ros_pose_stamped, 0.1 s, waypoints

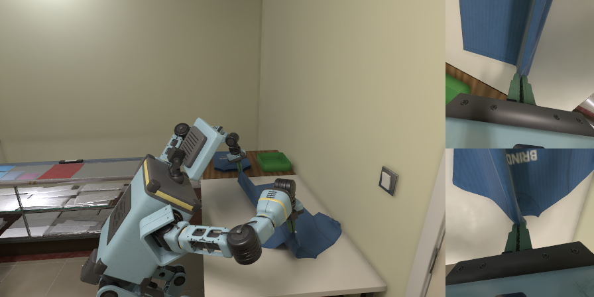R 589 -314 142, 22 0 -97, 97 1 22, 3. L 589 316 144, 24 -1 -97, -97 2 -24, 4. Base. Camera 27 -1194 875, 27 90 -34, 96 -29 -1
right_pose: {position: {x: 0.5890, y: -0.3141, z: 0.1422}, orientation: {x: 0.701, y: 0.705, z: 0.079, w: 0.080}}
right_gripper: {position: 0.0032}
left_pose: {position: {x: 0.5894, y: 0.3160, z: 0.1444}, orientation: {x: -0.696, y: 0.708, z: -0.088, w: 0.080}}
left_gripper: {position: 0.0038}
base: {forward: 0.0000, left: 0.0000, turn_left: 0.000}

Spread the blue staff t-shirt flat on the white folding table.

right_pose: {position: {x: 0.6216, y: -0.3142, z: 0.1794}, orientation: {x: 0.699, y: 0.704, z: 0.089, w: 0.094}}
right_gripper: {position: 0.0009}
left_pose: {position: {x: 0.6216, y: 0.3159, z: 0.1813}, orientation: {x: -0.696, y: 0.705, z: -0.098, w: 0.091}}
left_gripper: {position: 0.0006}
base: {forward: 0.0000, left: -0.0001, turn_left: 0.000}
